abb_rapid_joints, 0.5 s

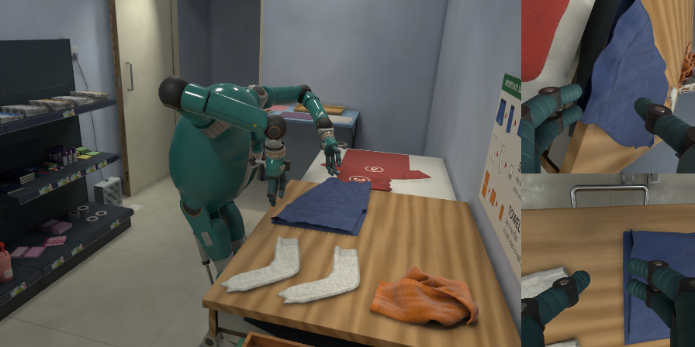R joints 55 120 -53 116 121 -68 -77, 332 -440 977, 0 18 -98, 1 98 18, 34, tips 0 -26 145, 12 25 146, -12 25 146. L joints 74 80 -76 124 -104 20 3, 461 109 916, 37 -70 -62, 28 -55 79, 50, tips 0 34 145, 12 -33 147, -12 -33 147. Torso joints 458. Base. Camera 616 -1621 1476, -26 91 -33, 96 28 3
T_ROB_R: MoveAbsJ [55.2,119.9,-52.7,116.3,121.0,-68.5,-77.3], vmax, fine, tool0;
T_ROB_R: g_MoveTo 33.7;
T_ROB_R: Set_thumb [0.0,-26.0,145.2];
T_ROB_R: Set_index [11.5,24.8,146.1];
T_ROB_R: Set_middle [-11.5,24.8,146.2];
T_ROB_L: MoveAbsJ [74.0,79.5,-76.2,124.2,-104.5,19.9,3.2], vmax, fine, tool0;
T_ROB_L: g_MoveTo 49.9;
T_ROB_L: Set_thumb [0.0,34.1,145.4];
T_ROB_L: Set_index [11.5,-32.9,146.7];
T_ROB_L: Set_middle [-11.5,-32.9,146.7];
Set_torso [457.9];
Set_base [0.0,0.0,0.0];

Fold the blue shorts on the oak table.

T_ROB_R: MoveAbsJ [55.2,119.7,-52.7,116.2,120.9,-68.5,-77.2], vmax, fine, tool0;
T_ROB_R: g_MoveTo 33.5;
T_ROB_R: Set_thumb [0.0,-26.0,145.3];
T_ROB_R: Set_index [11.5,24.6,146.1];
T_ROB_R: Set_middle [-11.5,24.6,146.2];
T_ROB_L: MoveAbsJ [52.6,71.8,-56.5,133.8,-148.6,38.9,45.4], vmax, fine, tool0;
T_ROB_L: g_MoveTo 50.4;
T_ROB_L: Set_thumb [0.0,34.6,145.3];
T_ROB_L: Set_index [11.5,-32.5,146.6];
T_ROB_L: Set_middle [-11.5,-32.6,146.6];
Set_base [-0.1,0.0,0.0];
